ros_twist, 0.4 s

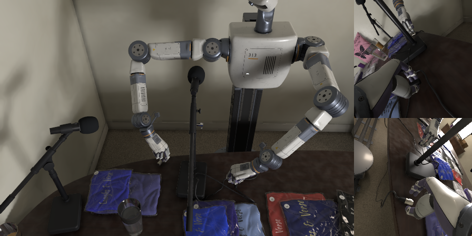R 356 -474 53, 2 -10 -99, 51 86 -8, 36, tips 15 21 124, 24 72 126, 6 73 126, -10 40 66, -21 39 59. L 483 -111 40, 0 -13 -99, 6 99 -13, 13, tips 15 -30 124, 24 -58 126, 7 -59 126, -10 -43 56, -22 -42 51. Camera 1324 -285 1189, -74 -7 -67, -6 100 -4

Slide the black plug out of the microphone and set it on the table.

right_twist: {linear: {x: 0.006, y: -0.002, z: -0.023}, angular: {x: -0.02, y: -0.21, z: 0.18}}
right_gripper: {position: 0.036}
right_thumb: {thumb_x: 0.000, thumb_y: 0.000, thumb_z: 0.000}
right_index: {index_x: 0.000, index_y: 0.000, index_z: 0.000}
right_middle: {middle_x: 0.000, middle_y: 0.000, middle_z: 0.000}
right_ring: {ring_x: 0.000, ring_y: 0.000, ring_z: 0.000}
right_little: {little_x: 0.000, little_y: 0.000, little_z: 0.000}
left_twist: {linear: {x: 0.000, y: -0.002, z: -0.025}, angular: {x: 0.00, y: 0.00, z: 0.00}}
left_gripper: {position: 0.000}
left_thumb: {thumb_x: 0.000, thumb_y: 0.000, thumb_z: 0.000}
left_index: {index_x: 0.000, index_y: 0.000, index_z: 0.000}
left_middle: {middle_x: 0.000, middle_y: 0.000, middle_z: 0.000}
left_ring: {ring_x: 0.000, ring_y: 0.000, ring_z: 0.000}
left_little: {little_x: 0.000, little_y: 0.000, little_z: 0.000}
